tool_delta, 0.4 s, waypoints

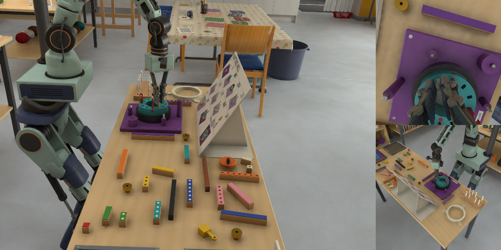R -88 571 1321, 0 100 0, -87 0 -50, 10. Base. Camera 686, 2 46 89, 100 -4 0

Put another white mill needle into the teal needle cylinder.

R477493461500500508510 B500500500
